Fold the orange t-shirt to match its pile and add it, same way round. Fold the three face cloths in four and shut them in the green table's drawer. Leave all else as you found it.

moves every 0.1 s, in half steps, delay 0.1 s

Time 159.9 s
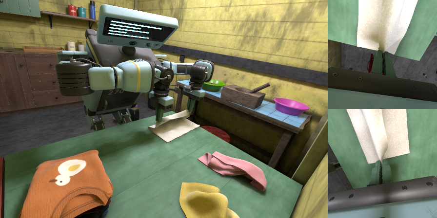C524 R506588411504600503568500427004e438535368 L548589449496600497432500573004e577539523

R517518484 L513518487500498500500
R517520484500498500500 L513520487
R516520486 L513520488500498500500
R515522488 L513522488
R513522488501498498500 L512522490500498500500
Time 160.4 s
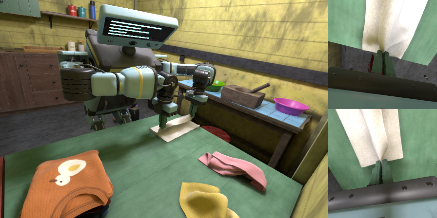C524 R511594407503600503569500427004e440538369 L551594446496600496431500572004e578542521

R511522487 L509522491
R510522489498498499500e504504502 L509522491
R508520493 L508518493500498500500
R507514495 L504514496
R504512496 L502510496
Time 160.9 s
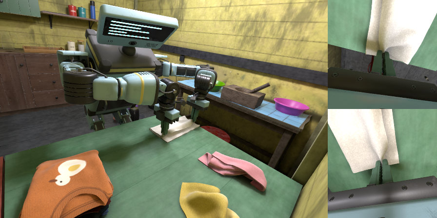C524 R514600404504600503570499428004e442541369 L554600444496600497430500571004e578545519

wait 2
L500500500
hold
L501500498
R504498496 L504498496
R506496492502500501510 L508498493500500500510
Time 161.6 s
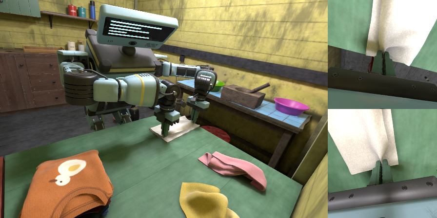C524 R514601404504600503570499428004e442542369 L554601443496600497430500571004e578545519

R509496491502500501505 L509496491500500500505
R509498491500498500510 L507496490500500500512
R509496491 L507496490
R506496492500500500523 L507496490500500500520
R507496490 L507496490
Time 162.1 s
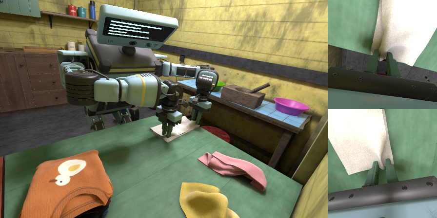C524 R516600401503600503570500429020e443542370 L556600441496600497430500571020e578545517

R509494491500500500503 L509494491500500500503
R508490493 L508490493
R505484494 L505484494e499484497
R503478495 L502478496
R502474496 L502474496
